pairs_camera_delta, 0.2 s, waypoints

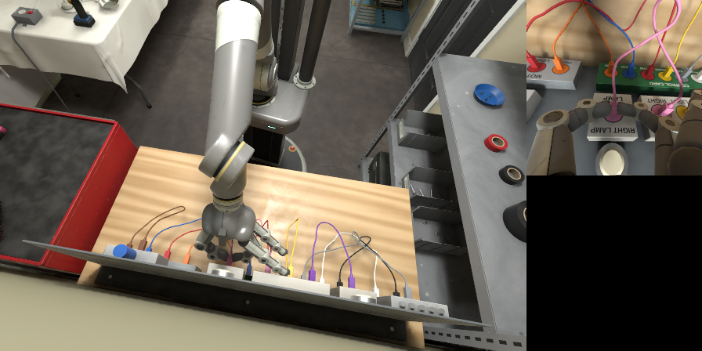R -79 199 623, -5 82 57, 99 9 -5, 6, tips 0 -16 156, 30 124 158, 0 13 159, -30 129 152. Base. Camera 1666, 3 -46 -89

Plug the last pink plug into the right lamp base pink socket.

position x=-1 y=+4 z=-2 rotation rx=+0.1 ry=+0.2 rz=+0.5 grip=-6 thumb thumb_x=+0 thumb_y=+20 thumb_z=-13 index index_x=+0 index_y=+1 index_z=-1 middle middle_x=+0 middle_y=-32 middle_z=-23 ring ring_x=+0 ring_y=+1 ring_z=-1 | base forward=+0 left=+0 turn_left=+0.0
